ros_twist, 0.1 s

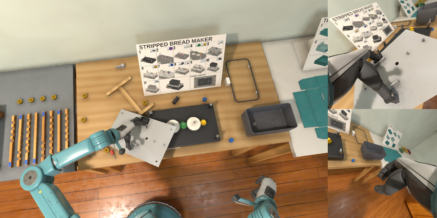R 418 -321 263, 0 0 -100, 87 -49 0, 26, tips 15 26 125, 24 67 126, 7 67 126. L 531 197 88, -7 -38 -92, -98 18 0, 96, tips 15 21 118, 21 -114 119, 4 -115 121. Base. Camera 334 11 1195, 31 8 -95, 24 -97 0

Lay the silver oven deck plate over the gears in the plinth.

right_twist: {linear: {x: 0.000, y: 0.000, z: 0.000}, angular: {x: 0.00, y: 0.00, z: 0.00}}
right_gripper: {position: 0.026}
right_thumb: {thumb_x: 0.000, thumb_y: 0.000, thumb_z: 0.000}
right_index: {index_x: 0.000, index_y: 0.000, index_z: 0.000}
right_middle: {middle_x: 0.000, middle_y: 0.000, middle_z: 0.000}
left_twist: {linear: {x: 0.000, y: 0.000, z: 0.000}, angular: {x: 0.00, y: 0.00, z: 0.00}}
left_gripper: {position: 0.096}
left_thumb: {thumb_x: 0.000, thumb_y: 0.000, thumb_z: 0.000}
left_index: {index_x: 0.000, index_y: 0.000, index_z: 0.000}
left_middle: {middle_x: 0.000, middle_y: 0.000, middle_z: 0.000}
cmd_vel: {linear: {x: 0.000, y: 0.000}, angular: {z: 0.00}}
